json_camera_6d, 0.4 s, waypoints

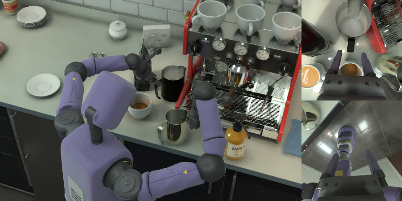R 160 101 1606, 1 71 71, 65 53 -54, 68. L 16 -83 2036, 47 35 81, 59 56 -58, 48. Camera 1521, -1 -71 -71
{"right": {"position": [0.160, 0.101, 1.606], "rotation": [0.762, -0.461, 0.454, 0.647, 0.533, -0.545], "gripper": 0.068}, "left": {"position": [0.016, -0.083, 2.036], "rotation": [0.659, -0.750, -0.057, 0.589, 0.563, -0.579], "gripper": 0.048}}

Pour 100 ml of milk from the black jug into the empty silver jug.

{"right": {"position": [0.160, 0.101, 1.606], "rotation": [0.762, -0.462, 0.453, 0.647, 0.534, -0.544], "gripper": 0.068}, "left": {"position": [0.032, -0.073, 2.063], "rotation": [0.660, -0.749, -0.057, 0.589, 0.563, -0.579], "gripper": 0.048}}
